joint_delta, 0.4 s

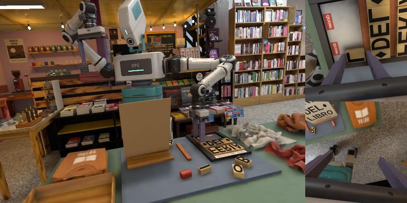R joints 155 34 -114 99 -37 100 -122, 338 -156 483, 0 0 -100, 0 -100 0, 128. L joints 77 82 -105 124 72 -68 159, 313 360 43, 0 0 -100, 92 39 0, 56. Torso joints 393. Base. Camera 1127 298 423, -96 -20 -20, -19 98 -8

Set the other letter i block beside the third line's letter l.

R499499500499499500499500 L540497547493561436398500 B500500500
